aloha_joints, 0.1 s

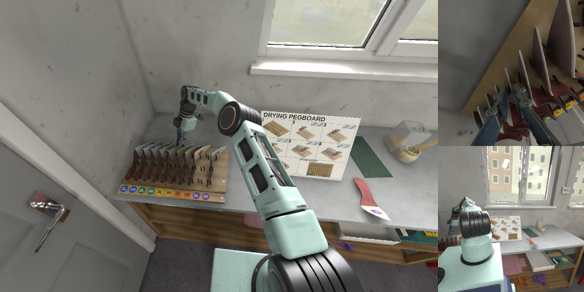R joints -17 79 35 39 -15 70 -107, 576 406 81, -22 28 -93, -66 -75 -7, 13. Torso joints 408. Base. Head 6 49. Camera -2 143 761, 66 7 -75, 10 -99 0
[-0.301, 1.384, 0.619, 0.678, -0.265, 1.215, -1.869, 0.09, 0.408, 0.000, 0.000, 0.000, 0.101, 0.852]

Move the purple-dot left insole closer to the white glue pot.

[-0.255, 1.295, 0.627, 0.796, -0.247, 1.186, -1.826, 0.09, 0.408, 0.000, 0.000, 0.000, 0.098, 0.850]
